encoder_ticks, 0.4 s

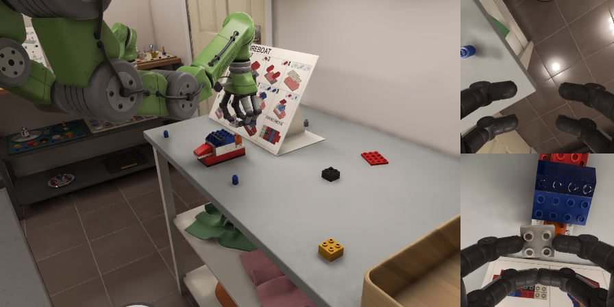R joints -21 10 49 53 118 151 48, 529 -25 97, -4 0 -100, -1 100 0, 25, tips 18 -19 131, 18 21 131, -18 6 130, -18 -5 130. L joints 29 -30 68 77 116 153 47, 379 360 76, 0 0 -100, -76 65 0, 37, tips 18 26 130, 18 -26 131, -18 -26 130, -18 26 131. Torso joints 703. Base. Camera -69 -765 469, 54 72 -44, 78 -62 -7
1813,2158,2607,2654,3389,3767,2590,25,18,-19,131,18,21,131,-18,6,130,-18,-5,130,2373,1702,2823,2924,3367,3785,2578,37,18,26,130,18,-26,131,-18,-26,130,-18,26,131,703,0,0,2048

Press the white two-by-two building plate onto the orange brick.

1795,2217,2504,2685,3429,3723,2744,10,18,-13,127,18,11,126,-18,-3,124,-18,4,124,2374,1701,2823,2924,3367,3786,2577,36,18,26,130,18,-25,130,-18,-26,130,-18,27,130,703,0,0,2048
